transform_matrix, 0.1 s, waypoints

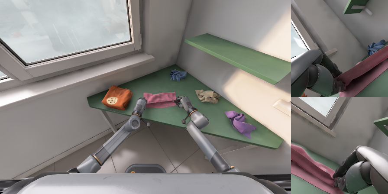R 572 -235 810, 62 31 -72, 72 13 68, 0, tips 16 41 123, 24 52 125, 6 51 126, -13 48 121. L 566 1 812, 73 -21 -65, -63 17 -76, 0, tips 14 -39 124, 24 -49 124, 6 -51 126, -13 -47 120. Base. Head 0 50. Camera 127 0 1406, 64 0 -77, 0 -100 0
right matrix: -0.306 0.721 0.622 0.572 0.941 0.128 0.315 -0.235 0.147 0.681 -0.717 0.810; gripper: 0.000; thumb: 0.016 0.041 0.123; index: 0.024 0.052 0.125; middle: 0.006 0.051 0.126; ring: -0.013 0.048 0.121
left matrix: -0.268 -0.627 0.731 0.566 -0.963 0.173 -0.205 0.001 0.002 -0.760 -0.650 0.812; gripper: 0.000; thumb: 0.014 -0.039 0.124; index: 0.024 -0.049 0.124; middle: 0.006 -0.051 0.126; ring: -0.013 -0.047 0.120
base: 0.000 0.000 0.000
head: 0.001 0.881

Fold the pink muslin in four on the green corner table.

right matrix: -0.302 0.718 0.627 0.570 0.943 0.127 0.309 -0.236 0.142 0.684 -0.716 0.805; thumb: 0.021 0.070 0.110; index: 0.022 0.034 0.117; middle: 0.006 0.040 0.120; ring: -0.013 0.049 0.121
left matrix: -0.269 -0.625 0.733 0.563 -0.963 0.175 -0.204 0.001 -0.001 -0.761 -0.649 0.807; thumb: 0.021 -0.070 0.109; index: 0.022 -0.031 0.116; middle: 0.006 -0.041 0.121
head: 0.007 0.879
